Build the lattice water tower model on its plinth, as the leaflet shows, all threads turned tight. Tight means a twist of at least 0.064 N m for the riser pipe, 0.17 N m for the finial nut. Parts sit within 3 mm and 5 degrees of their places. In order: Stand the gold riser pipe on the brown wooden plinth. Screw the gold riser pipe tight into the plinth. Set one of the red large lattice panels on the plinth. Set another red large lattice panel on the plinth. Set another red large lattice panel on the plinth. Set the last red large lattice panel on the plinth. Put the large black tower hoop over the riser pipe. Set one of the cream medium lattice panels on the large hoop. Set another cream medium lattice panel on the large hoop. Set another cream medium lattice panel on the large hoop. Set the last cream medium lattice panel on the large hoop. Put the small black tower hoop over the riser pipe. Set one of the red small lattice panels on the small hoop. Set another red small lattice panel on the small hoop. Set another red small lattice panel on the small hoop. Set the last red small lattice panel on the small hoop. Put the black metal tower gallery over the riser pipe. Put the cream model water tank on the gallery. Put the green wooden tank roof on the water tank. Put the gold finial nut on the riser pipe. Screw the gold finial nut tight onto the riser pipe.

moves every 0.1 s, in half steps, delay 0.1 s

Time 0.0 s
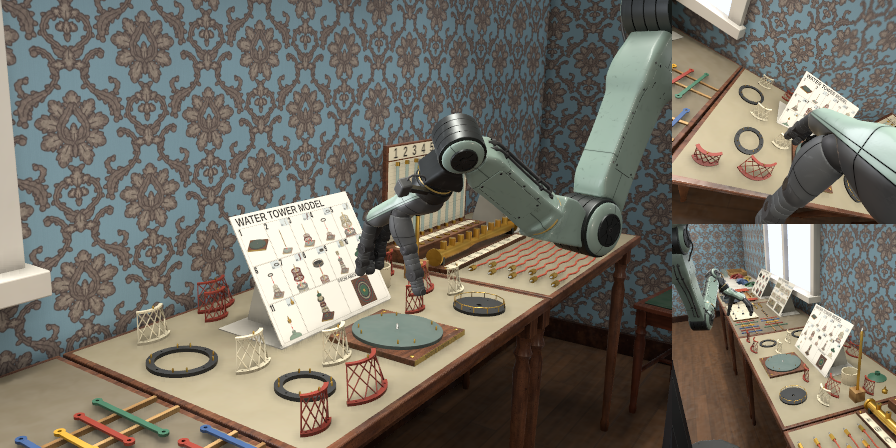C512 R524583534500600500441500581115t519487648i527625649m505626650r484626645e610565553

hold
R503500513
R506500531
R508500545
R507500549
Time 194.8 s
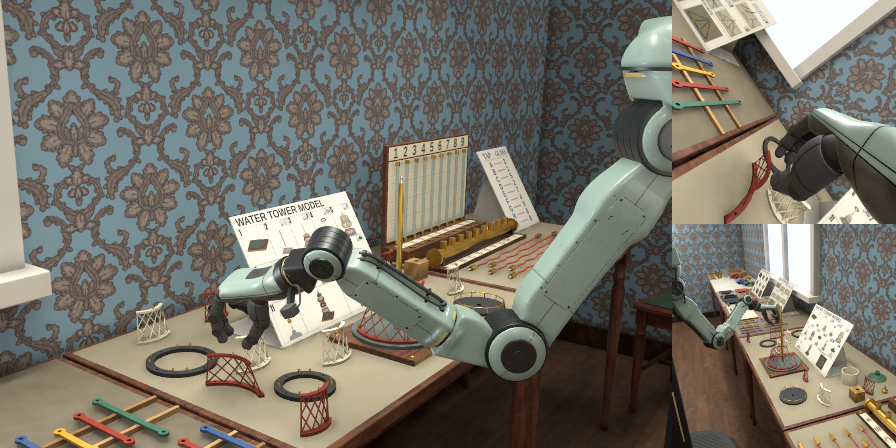C512 R458616551482593533410471533024t519535649i531577650m508578650r486548580e574610528

R497498507478528508500
R496500505478526508500
R498498506478526508500
R499498507480528509500
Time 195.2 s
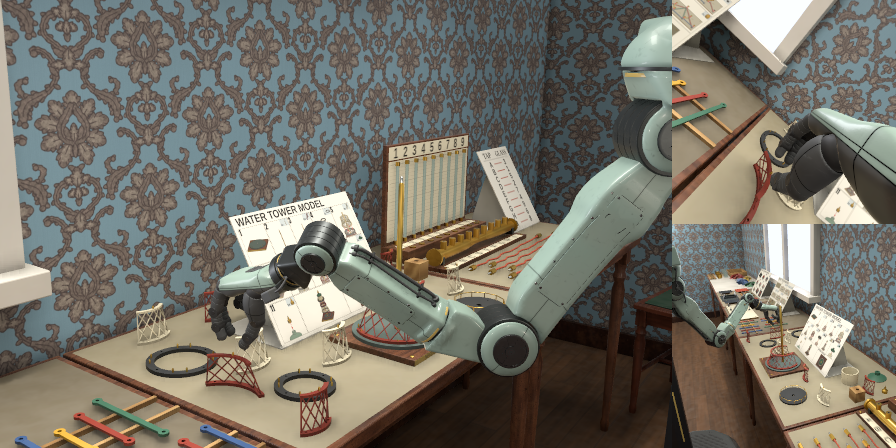C512 R457616551482596521421473555024t519535649i531577650m508578650r486548580e571608528

R501502506480528509500
R499502504480526509500
R499500504480528509500
R499500504480528509500
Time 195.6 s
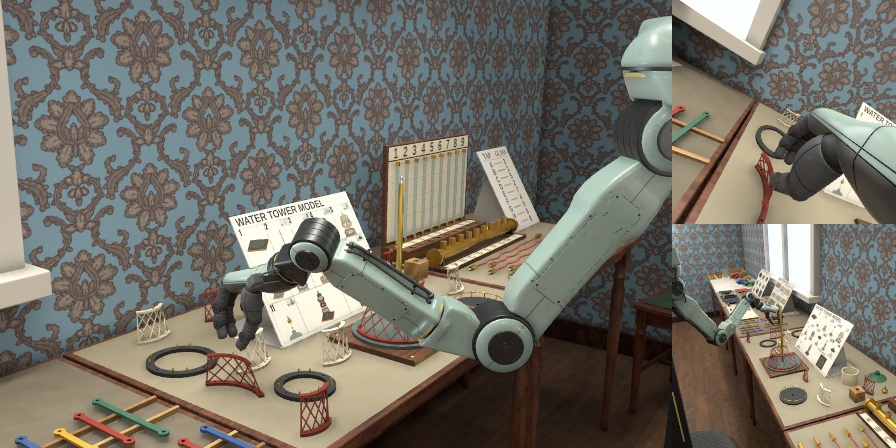C512 R457616552478597511435477573024t519535649i531577650m508578650r486548580e569607528

R499500504481528511500
R501502506481528511500
R502502504481528511500
R499502504483530512500
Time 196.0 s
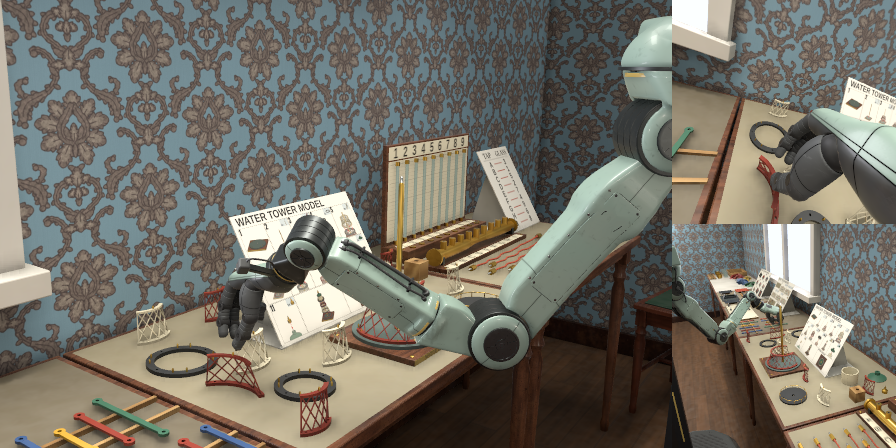C512 R456616553471596501455485588024t519535649i531577650m508578650r486548580e567605528

R499502504484530510500
R500502503484530510500
R499502502486530512500
R499504502487530510500
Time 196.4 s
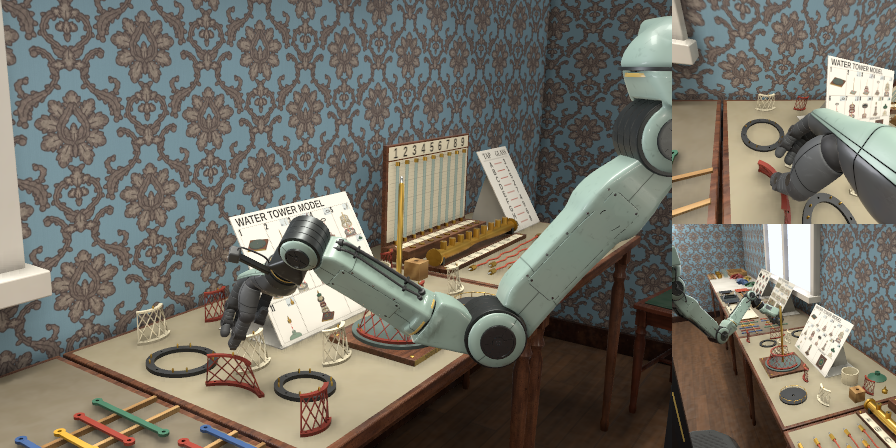C512 R456617553462593496477495597024t519535649i531577650m508578650r486548580e566604528

R502504501488532508500
R499506502490532510500
R497506500491532508500
R499508502492530507500
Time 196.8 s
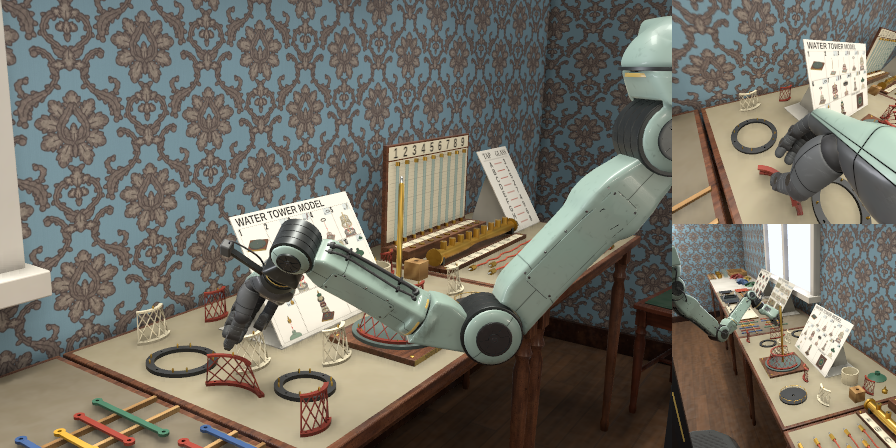C512 R455618554453588498505504600024t519535649i531577650m508578650r486548580e564603527

R499510502495526506500
R497510500496520505500
R498508499499514502500
R500506500500506500500
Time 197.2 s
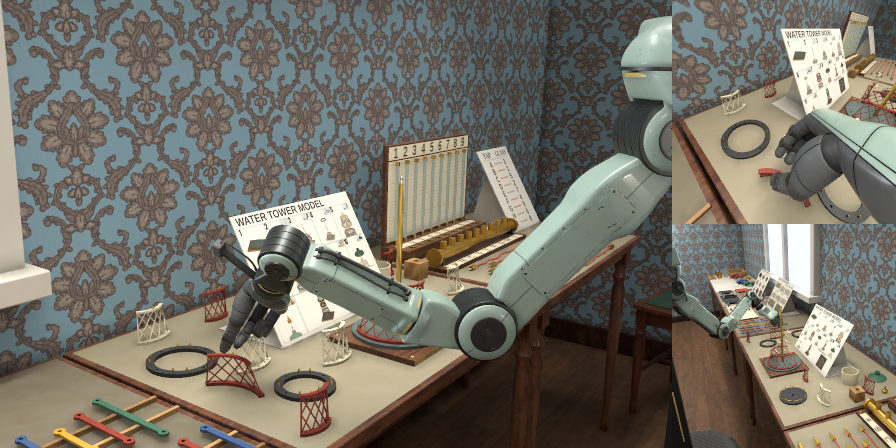C512 R455620554450586504522509597024t519535649i531577650m508578650r486548580e561600525

hold
R500502500
hold
hold
hold
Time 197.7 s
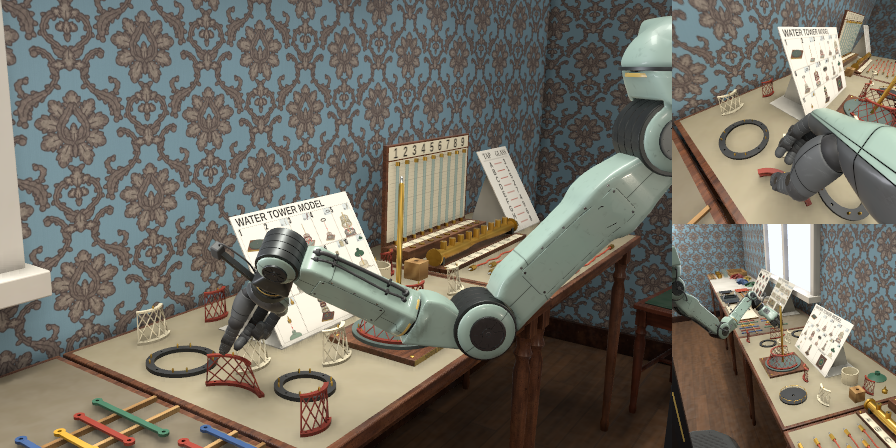C512 R455621554450586505524509597024t519535649i531577650m508578650r486548580e560600525

R500514500
R497530500
R496536502499500502500
R496530502
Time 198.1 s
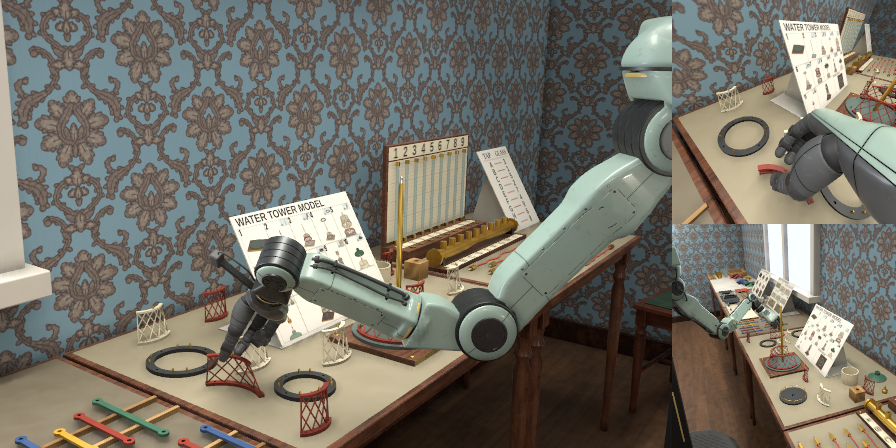C512 R454625554450586505524509597024t519535649i531577650m508578650r486548580e561600525

R499516502
R500504500
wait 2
Rt500503500i500497500m500497500
Rt500505500i500495500m500495500
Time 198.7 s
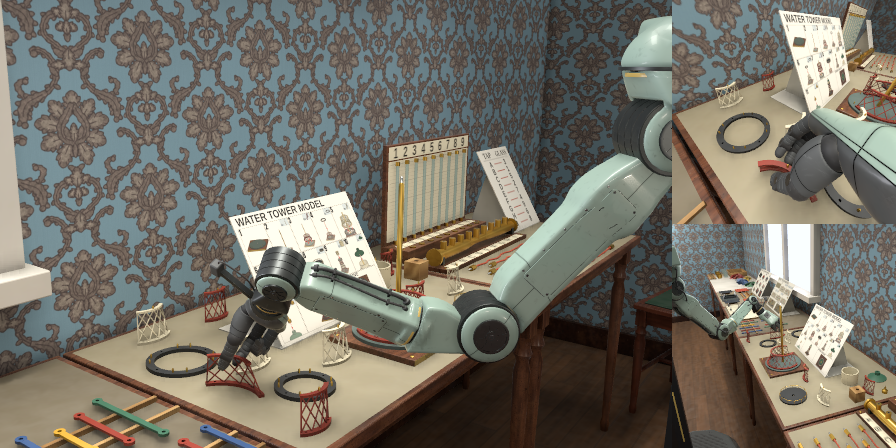C512 R454628555449586504524509597024t519535649i531577650m508578650r486548580e562601525

Ri500495500m500495500
Rt500504500i500495500m500495500
Rt500504500i500495500m500495500
Rt500504500i500495500m500495500
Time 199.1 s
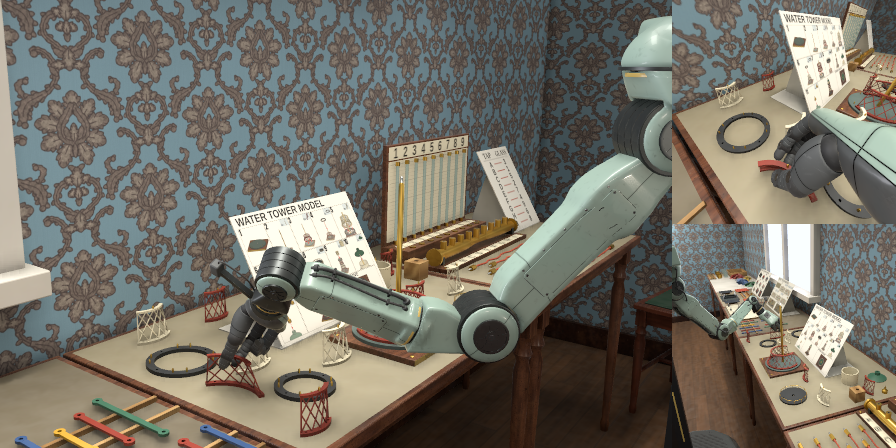C512 R454628555449586504524509597013t520540649i531572650m508572650r486548580e562601525

Rt500504500i500495500m500495500
Rt500504500i500494500m500495500
Rt500505500i500494500m500495500
Rt500503499i499498499m500498499
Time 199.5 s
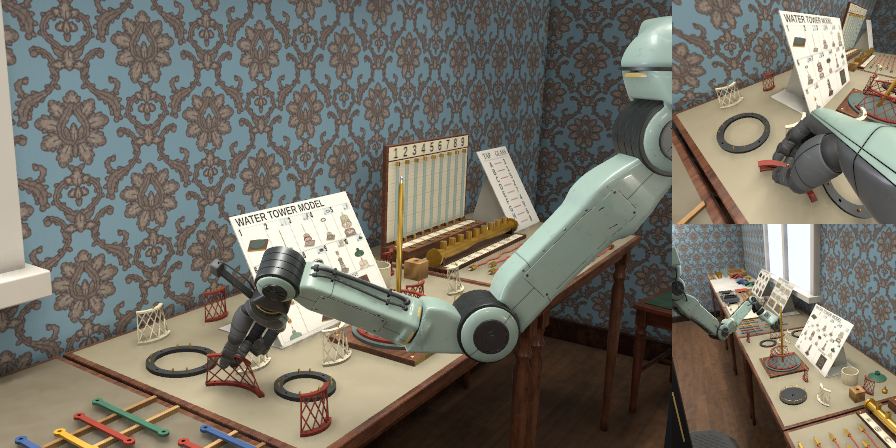C512 R454628555449586504524509597003t520544649i531566650m508566650r486548580e562601525

Rt501510496i498497498m499496497r500500497
Rt502517494i498494497m499494496r500500496
Rt502517494i499494497m499493496
Ri499493497m500492497r500500496
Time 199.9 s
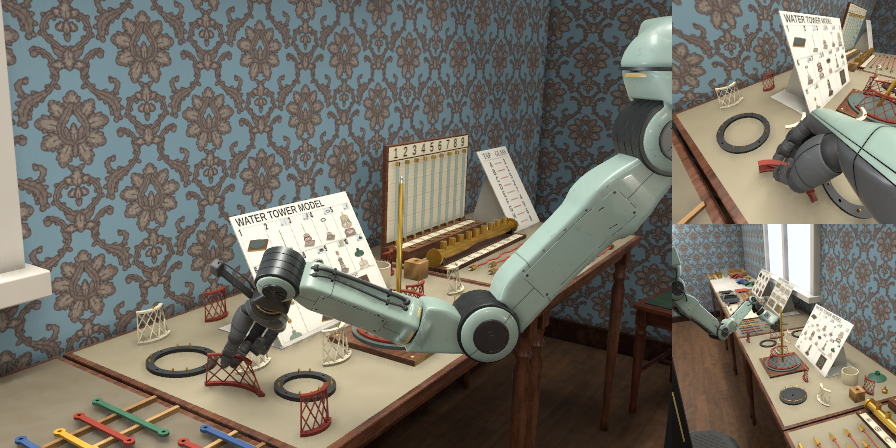C512 R454628555449586505524509597000t520547648i530564650m508565649r486548577e562601525

R501492498
R503476500r500500497
R503464500t501514495m499494497r500501497
R506462499
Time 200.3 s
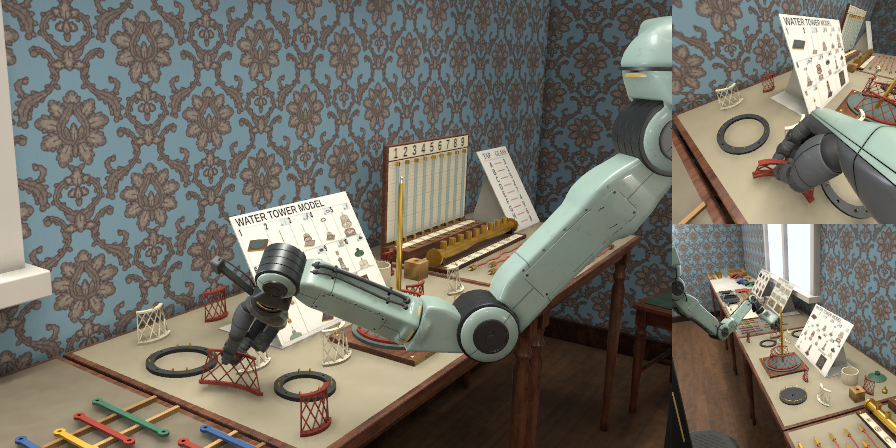C512 R454626554449586504524509597000t520548648i531564649m509563649r486548573e562601525

R506472499i498492497r500501497
R503486500
Rr500501497
hold
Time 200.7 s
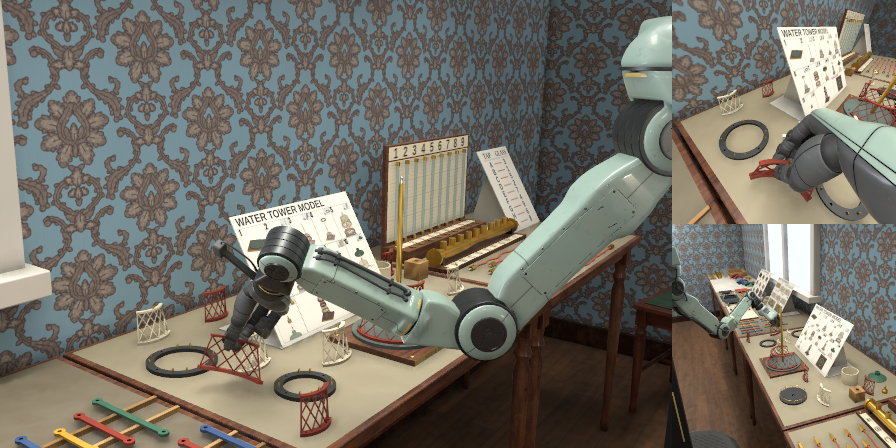C512 R455620554449586504524509597000t519549647i530564649m508563649r486550570e561600525

hold
R503482503501496498500r500501499
R507462511501492498500
R517448527503484497500
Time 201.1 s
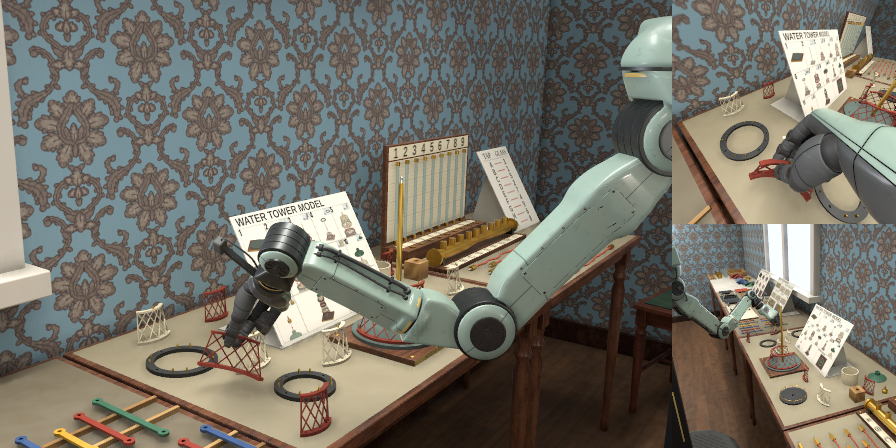C512 R455617555450586504522508597000t519549647i530563649m508563649r486551567e561600525

R530442542504476495500
R542442559504470495500
R550446571505468494500
R555452575505466494500
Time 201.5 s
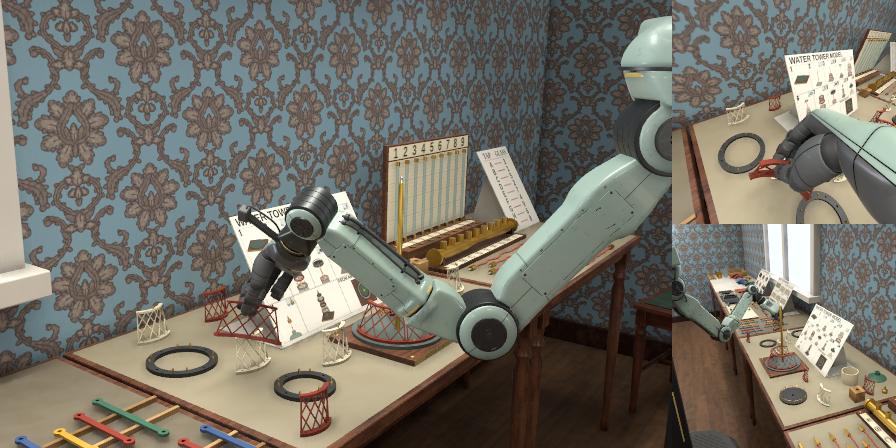C512 R463605565453588497503505600000t519549647i530563649m508563649r486551567e563602531

R557454576507466495500
R557456576508466496500
R557454576508466496500
R558454575507466498500
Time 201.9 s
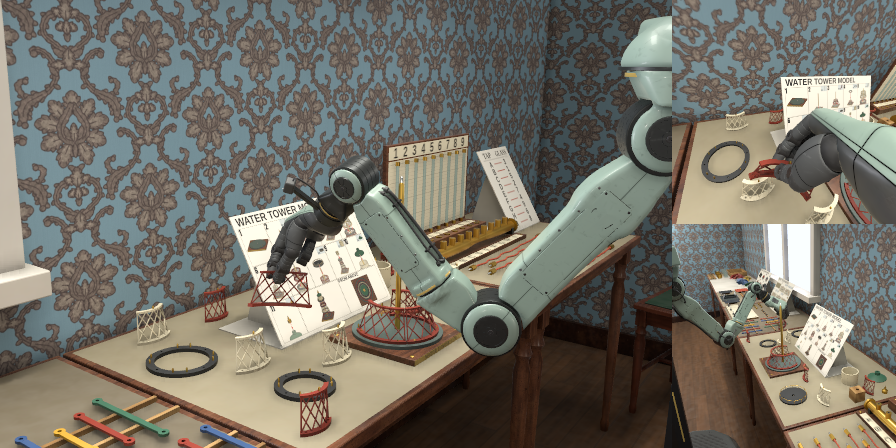C512 R476595582458590489476500597000t519549647i530563649m508563649r486551567e569606542

R558454575507466498500
R558454575507466498500
R558456575508466499500
R558456575508466499500
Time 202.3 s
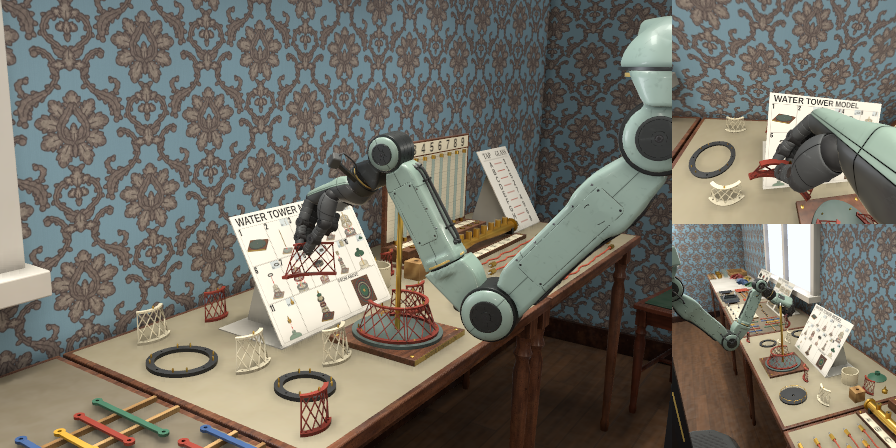C512 R489585598463591484452496587000t519549647i530563649m508563649r486551567e573605557

R559460576507466501500t503513495m499493496
R561466577509466502500
R563476579507468501500
R558494572504476501500
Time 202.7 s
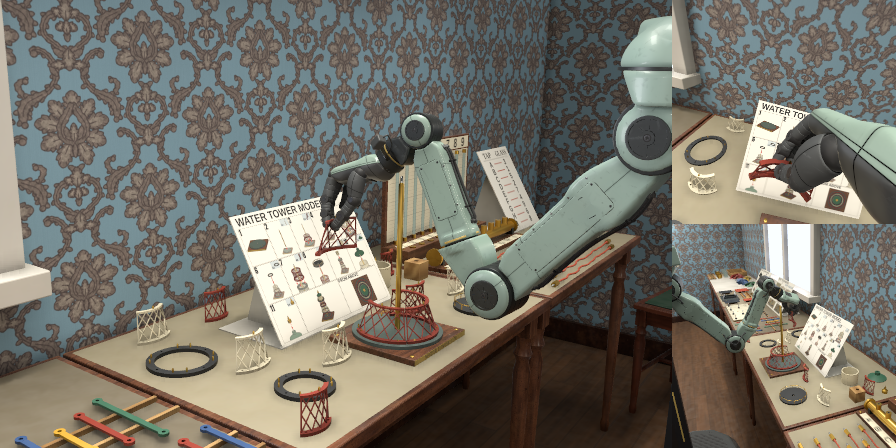C512 R503577615467593481430490571000t519549647i530563649m508563649r486551567e579601573

R551516564503484503500
R541542551
R533566539
R523586526
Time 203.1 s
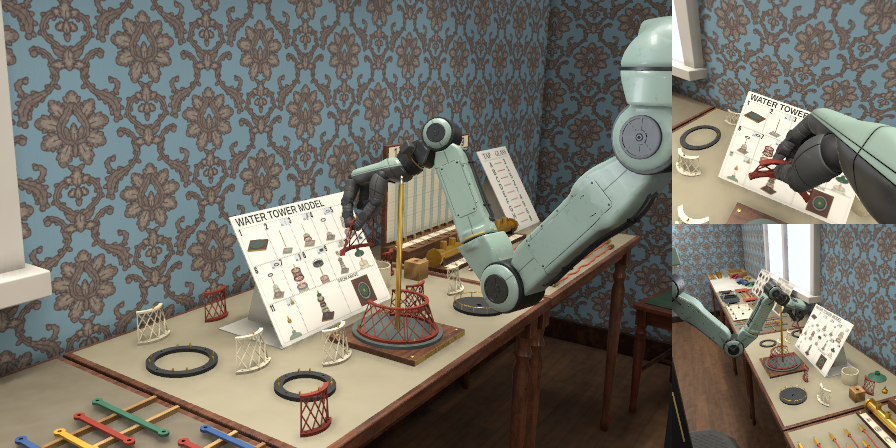C512 R513583628468593479423488563000t519549647i530563649m508563649r486551567e588601582

R516598518
R512600507
R511596499
R511582493
